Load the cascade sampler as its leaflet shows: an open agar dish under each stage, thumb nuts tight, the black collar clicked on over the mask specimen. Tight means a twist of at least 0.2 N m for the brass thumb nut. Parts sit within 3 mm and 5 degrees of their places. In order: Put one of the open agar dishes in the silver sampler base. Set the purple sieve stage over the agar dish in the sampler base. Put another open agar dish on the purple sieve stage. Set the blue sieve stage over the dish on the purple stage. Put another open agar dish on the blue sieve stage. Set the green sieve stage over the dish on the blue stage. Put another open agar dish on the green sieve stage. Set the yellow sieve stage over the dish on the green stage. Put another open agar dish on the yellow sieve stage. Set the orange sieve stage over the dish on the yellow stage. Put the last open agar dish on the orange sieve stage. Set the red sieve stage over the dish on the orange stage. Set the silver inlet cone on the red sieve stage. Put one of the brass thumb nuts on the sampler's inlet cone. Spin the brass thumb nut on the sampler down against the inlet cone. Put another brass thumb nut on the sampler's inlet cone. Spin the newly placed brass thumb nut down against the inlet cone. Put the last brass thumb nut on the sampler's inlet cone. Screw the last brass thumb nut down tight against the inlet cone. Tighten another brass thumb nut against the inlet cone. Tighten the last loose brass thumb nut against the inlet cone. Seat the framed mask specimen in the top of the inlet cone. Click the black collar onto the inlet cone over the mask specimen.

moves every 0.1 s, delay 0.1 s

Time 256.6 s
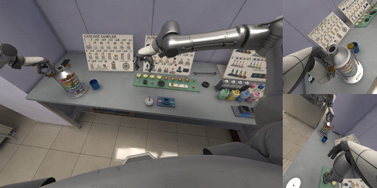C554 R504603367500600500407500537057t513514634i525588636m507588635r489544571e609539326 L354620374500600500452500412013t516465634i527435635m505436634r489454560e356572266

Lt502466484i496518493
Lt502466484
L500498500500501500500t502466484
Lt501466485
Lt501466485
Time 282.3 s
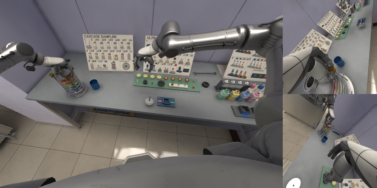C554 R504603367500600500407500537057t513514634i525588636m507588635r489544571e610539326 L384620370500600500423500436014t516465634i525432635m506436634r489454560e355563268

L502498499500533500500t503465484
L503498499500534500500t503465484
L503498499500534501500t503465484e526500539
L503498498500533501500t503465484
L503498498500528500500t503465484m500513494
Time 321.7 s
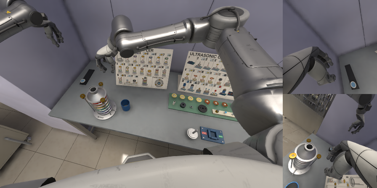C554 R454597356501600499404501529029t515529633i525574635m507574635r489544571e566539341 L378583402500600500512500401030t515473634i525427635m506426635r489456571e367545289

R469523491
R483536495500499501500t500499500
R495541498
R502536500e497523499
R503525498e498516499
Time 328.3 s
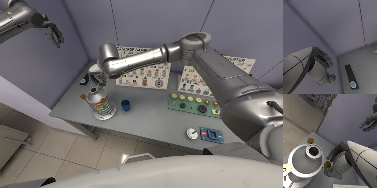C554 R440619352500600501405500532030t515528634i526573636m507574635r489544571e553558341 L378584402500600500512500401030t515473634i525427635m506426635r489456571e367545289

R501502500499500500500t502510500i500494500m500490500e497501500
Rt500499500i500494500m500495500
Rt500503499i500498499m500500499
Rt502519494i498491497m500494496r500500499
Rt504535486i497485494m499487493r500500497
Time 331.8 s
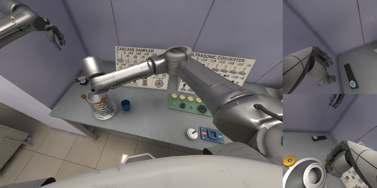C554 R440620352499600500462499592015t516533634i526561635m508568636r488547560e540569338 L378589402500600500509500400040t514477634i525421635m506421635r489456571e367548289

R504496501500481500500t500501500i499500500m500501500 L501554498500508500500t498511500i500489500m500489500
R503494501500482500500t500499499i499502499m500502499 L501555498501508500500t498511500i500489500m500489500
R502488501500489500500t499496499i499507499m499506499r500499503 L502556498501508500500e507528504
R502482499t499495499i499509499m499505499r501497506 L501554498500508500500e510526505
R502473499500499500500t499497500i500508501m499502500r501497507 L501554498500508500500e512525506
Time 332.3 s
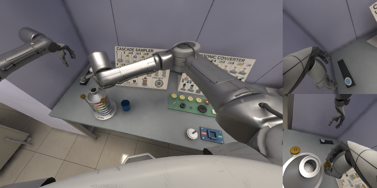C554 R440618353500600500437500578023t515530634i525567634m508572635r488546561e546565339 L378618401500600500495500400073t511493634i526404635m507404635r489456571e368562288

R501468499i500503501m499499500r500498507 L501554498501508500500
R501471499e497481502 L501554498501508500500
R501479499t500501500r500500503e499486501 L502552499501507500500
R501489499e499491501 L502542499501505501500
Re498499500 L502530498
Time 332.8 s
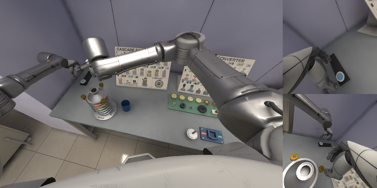C554 R440605353500600500437500577031t515527634i525573635m507574635r489543570e547557341 L378648401500600500480500402075t511495634i526403635m507403635r489456571e375576291

L501513498
L502502498500500500500
hold
R502499499
L501498499
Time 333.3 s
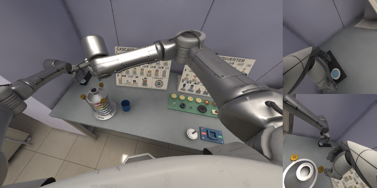C554 R440604352500600500437500577030t515528634i525573635m507574635r489543571e546556341 L378656401500600500478500403075t511495634i526403635m507403635r489456571e378580293

hold
L502499498t500498500i500504500m500503500
L501502498t501494500i500507500m500507500
L501508497t501491500i500510500m500510500
L502515498t502490500i500510500m500511500
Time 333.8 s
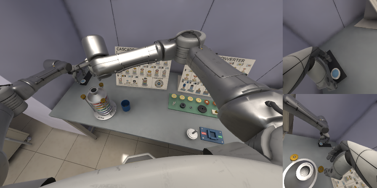C554 R440604353500600500437500578030t515528634i525573635m507574635r489543571e546556341 L378657401500600500478500402070t511493634i525407635m507406635r489456571e379580293

L502516498t502490500i500511500m500511500
L502512498t502490500i500511500m500511500
L501506498t502491500i500505500m500505500
Lt500497500i500505500m500505500
Lt501497500
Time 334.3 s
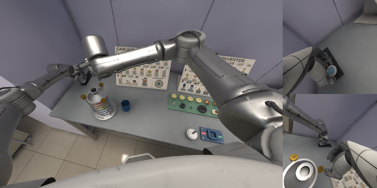C554 R440604353500600500437500578030t515528634i525573635m507574635r489543571e546556340 L378664401500600500478500403038t514477634i525423635m506423636r489456571e383584294

Li500501500m500502500
Lt501491498i500503499m500503498r500500498
Lt501485496i499506498m500506497r500500497
L502498498t501484496i499508498m500507497r500500497
Lt501484496i499509498m500509497r500500497
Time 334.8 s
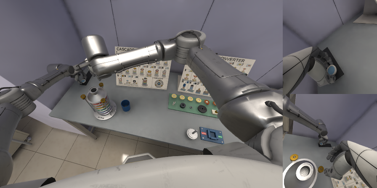C554 R440604353500600500437500577030t515528634i525573635m507574635r489543571e546556341 L378664401500600500478500402033t515474634i526425635m506425635r489456569e383584294

Lt501485497m500509498r500500497
Lt501485497r500500497
Lt501484496m500508498r500500497
L502497498t501484496r500499497
Lt501484496r500499497
Lt501484496
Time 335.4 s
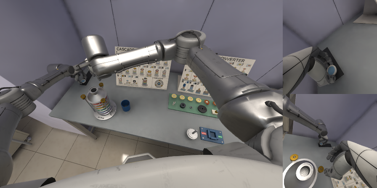C554 R440604353500600500437500577030t515528634i525573635m507574635r489543571e546556341 L378664401500600500478500402032t515474634i526426635m507425635r489456564e383584294

Lt501484496r500499498
Lt501484496
Lt501484496r500499499
Re497521497 Lt501484496r500499499
Re494542493 Lt501484496
R501499499e493548490 Lt501484496
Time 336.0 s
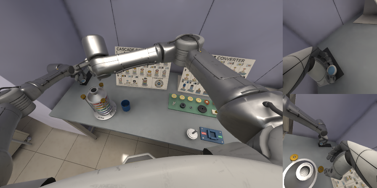C554 R440604353500600500437500578030t515528634i525573635m507574635r489543571e546559340 L378664401500600500478500402032t515474634i526426635m507425635r489454560e382584294

Re490547487 Lt501484496
Re486548483 Lt501484496
Re487538484 Lt501484496
Lt501484496
Lt501484496
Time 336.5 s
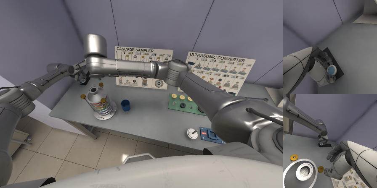C554 R440603353499600499437500577030t515528634i525573635m507574635r489543571e541582333 L378664401500600500478500402032t515474634i526426635m507425635r489454560e382584294

Lt501484496
Lt501484496
Rt500499500i500502500m500501500 Lt501484496
R503492499t499495500i500505500m500505500 L502490498t501484496
R507482500500501500500t499492500i500508500m500508500 L502480498t501484496
R512481501t498490500i500510500m500510500 L502475497501501500500t501484496
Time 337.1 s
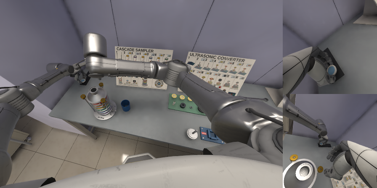C554 R441602353500600500437500578036t514525634i525577635m507577635r489543571e541583333 L378661401500600500478500402032t515474634i526426635m507425635r489454560e382583294

R515489502500501500500t498489500i500511500m500511500 L502478497500502500500t501484496
R521496504500502500500t498489500i500511500m500511500 L503478496500504500500t501484496
R528499506t498490500i500509500m500510500 L504472497500506500500t501484496
R532500506500502500500t499494500m500506500 L505469494500507500500t501484496
R534501506 L507467492500508500500t500484496
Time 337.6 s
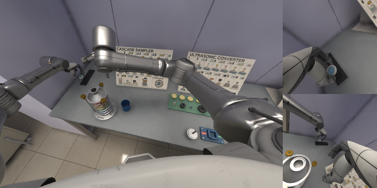C554 R449598355500600500439500579066t512510634i525592635m507592635r489543571e548582334 L379650400500600500472500404032t515474634i526426635m507425635r489454560e376578291

R533502506500502500500 L509468489500508499500t500484496e489482497
R533503506 L510469489499508499500t500484496e492484497
R533504507500502500500 L512471487499509500500t500484496e492487495
R533504507 L515474484499509500500t500484496e491487492
R533504507499502499500 L516476482500508499500t500484496
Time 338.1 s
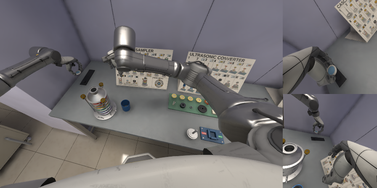C554 R468600359499600500442499581071t511507634i525594635m507595635r489543571e564585333 L384633395499600500457500410032t515474634i526426635m507425635r489454560e368568286

R533503506499502499500 L517478481500508499500t500484496
R533504506500502500500 L518480480499508499500t500484497
R533504506500502500500 L519482479499508500500t500484497
R534504506500502500500 L520483478499508500500t500484496
R534504506500502500500 L521484478500508499500t500484496
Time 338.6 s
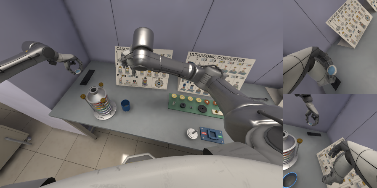C554 R485602363499600500445500583071t511507634i525594635m507595635r489543571e579588330 L392623385499600501444500417032t514474634i526426635m507425635r489454560e361562279

R533504505500502499500 L521484478500509499500t500485497i499507499m500507498
R533504505500502499500 L520485478499509499500t500486497m500506498
R533503505500502500500 L520485478499508500500t500487497i499506499
R534504504500502500500 L520484478499508500500t500488497
R534504503500502500500e529497487 L521484477499508499500t500489498i499505499m500505499
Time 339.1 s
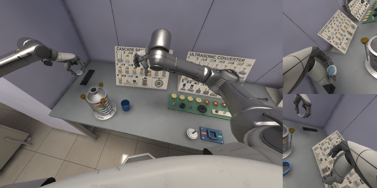C554 R503604366499600500448500585071t511507634i525594635m507595635r489543571e594589324 L403615373499600501432500427033t514474634i526426635m507425635r489454560e357558273

R534504503500502500500 L520484478499508499500t500489498
R533504503500502500500 L520485478500509499500t500489498e497489496
R533504503 L520484478500509500500t500489498e498491497
R533504502500502500500 L520484478499508500500t500490498e498492497
R534504502 L520484478499508500500t500490498m500505498
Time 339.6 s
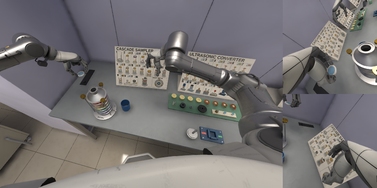C554 R518607368499600500450500587071t511507634i525594635m507595635r489543571e610587316 L412607363500600501422500437033t514475634i526426635m507425635r489454560e354553269

R534504501500502500500 L520485478499508499500t500491498i499504499
R533503501500502500500 L519484479499508499500t500491498m500504499
R533504500500502499500 L519485478499508499500t500490498m500504499
R533504500500502499500 L520485478500508500500t500488498i499506499m500505499
R525503500 L515488483500506500500t500486497m500506498
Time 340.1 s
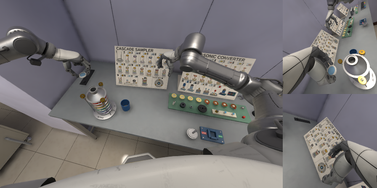C554 R538609369500600500453500588071t511507634i525594635m507595635r489543571e623585305 L422598351500600500413500450033t514475634i525425635m507425635r489454560e353548266

R512501500500501500500 Lt500486497i499507498
L501498498499501499500t500488497
Lt500489497i499506498
Lt500489497
L500499499t500486497i499506499m500506498
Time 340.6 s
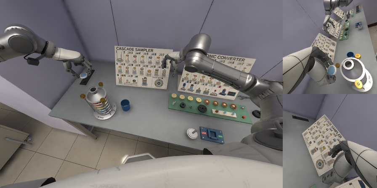C554 R542610369500600500455500589071t511507634i525594635m507595635r489543571e627583301 L425596348500600500411500454033t514475634i525426635m507425635r489454560e352547266

Lt500484497i499507499m500507498
Lt500483496i499508498m499508497
R500499498 L499500500t500483496
Lt500484496
Lt500484496m500508498
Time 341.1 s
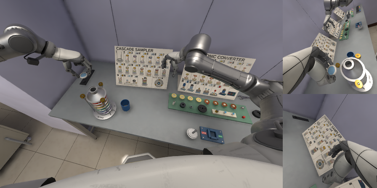C554 R542609369500600500454500589071t511507634i525594635m507595635r489543571e627583301 L425596348500600500411500454032t515474634i525426635m506426635r489454560e352547266

Lt500483496
Lt500483496
R503500499 L502498497500501500500t500483496
R515501499500501500500 L509493489500504500500t500484496
R527503499500502500500 L516489482500507500500t500484496
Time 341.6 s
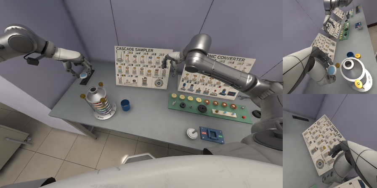C554 R543610369500600500454500589071t511507634i525594635m507595635r489543571e627583301 L426596347500600500411500455032t515474634i525426635m506426635r489454560e353547266

R534504498 L520492478500508500500t500484496
R534504497500502500500 L519497478500508500500t500484496
R532504498500502500500 L516501482500507500500t500484496
R532504498500502500500 L511505486500505500500t500484496
R540505497500502500500 L507512491500504500500t500484496
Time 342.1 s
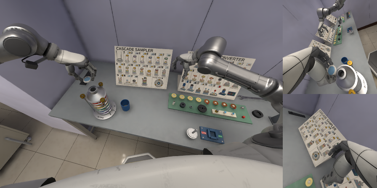C554 R560612369499600500458500591071t511507634i525594635m507595635r489543571e637579290 L434594338500600501405500467032t515474634i525426635m506426635r489454560e352546266

R549506495500503500500 L503515496t500484496
R554507493500503500500 L501510498t499484496
R556507491500503500500 Lt499484496
R556507490500503499500 L500500498500501500500t499484496
R555507490500504499500 Lt499484496
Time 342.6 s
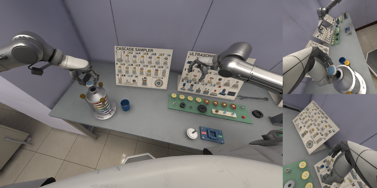C554 R587616365499600500462500593071t511507634i525594635m507595635r489543571e648567271 L436599336500600500405500470032t515474634i525426635m506426635r489454560e352549266

R554507489500504499500 Lt499484496
R554508487500503500500 Lt499484496
R554507485500503500500 Lt499484496
R554507484500503499500 Lt499484496
R554507483500504499500 Lt499484496
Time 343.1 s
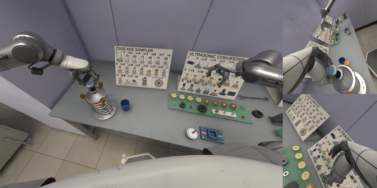C554 R616620359499600500468499595071t511507634i525594635m507595635r489543571e653551255 L436599336500600500404500471032t515474634i525426635m506426635r489454560e352549266

R554507482500504499500 Lt499484496
R553507481499503499500 Lt499484496
R552507480499503499500 Lt499484496
R551507479499503499500 Lt499484496
R551507478499504500500e502509483 Lt499484496
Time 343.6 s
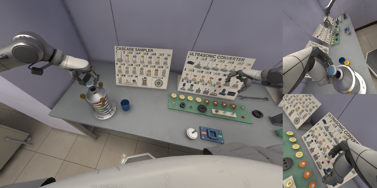C554 R645624350499600500473499596071t511507634i525594635m507595635r489543571e654547243 L436599336500600500404500471032t515474634i525426635m506426635r489454560e352549266

R551507477500504500500e500510484 Lt499484496
R551507476500503499500 Lt499484496
R551507475499503499500 Lt498484496
R550507476499503499500 Lt498484496
R549507476499503499500 Lt498484496
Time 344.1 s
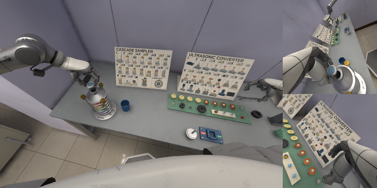C554 R672630338499600500479499598071t511507634i525594635m507595635r489543571e654556234 L435601337500600500404500471032t515474634i525426635m506426635r489454560e352550267

R549510476500503499500 Lt498484496
R546518478500503499500 Lt498484496
R540528481499504499500 Lt498484496
R530539485499504499500 Lt498484496
R520544490500503499500e495529516 Lt498484496
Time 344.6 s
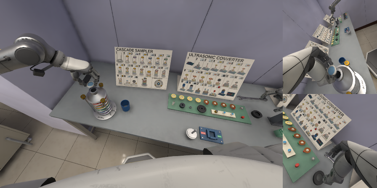C554 R695639327499600500484500599071t511507634i525594635m507595635r489543571e652568234 L435600337500600500404500471032t515474634i525426635m506426635r489454560e352550267

R509539495500502499500 Lt498484496
R502528498 Lt498484496
R499513499 Lt498484496
Lt498484496
Lt498484496
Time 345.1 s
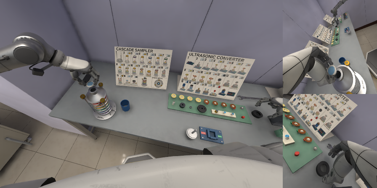C554 R700656324499600500487500599071t511507634i525594635m507595635r489543571e650579239 L435600337500600500404500471032t515474634i525426635m506426635r489454560e352549266

Lt498484496
Lt498484496
Lt498484496
R499498500 L498500499t498484496
R498498500 Lt497484496
Lt497484496
Lt497484496
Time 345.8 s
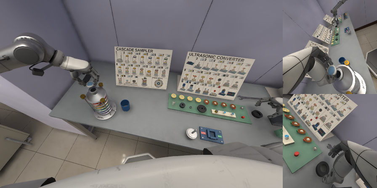C554 R700656325500600500487500599071t511507634i525594635m507595635r489543571e650579240 L435600337500600500404500471032t514474634i525426635m506426635r489454560e352549266

Lt497484496
Lt497484496
R499504499 L499505498t497484496
R499513498 L498513497t497484496
R499520498 L498516497t497484496
R499521498 L498514497t497484496
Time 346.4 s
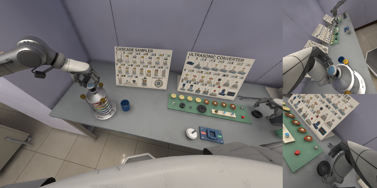C554 R700660325500600500488500599071t511507634i525594635m507595635r489543571e649580240 L435604336500600500404500471032t514474634i525426635m506426635r489454560e352551266

R499517499 L499511498t497484496
R499512499 L499509498t497484496i499507499
R500506499 L499506498t497484496
Lt497484496
L499500499t497485496
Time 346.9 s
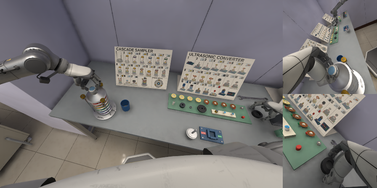C554 R700667325500600500487500599071t511507634i525594635m507595635r489543571e647586244 L435609336500600500404500471032t515474634i525426635m506426635r489454560e352554265

Lt496486497m501507498
Rt500501500i500499500 Lt496487497i500506499m501506498
Rt501505500i500496500m500496500 Lt498494499i500503499m500503499
Rt501508500i500492500m500493500 Lt500499500i500499500m499500500
Rt502510500i500490500m500490500 Lt500500499m499499500
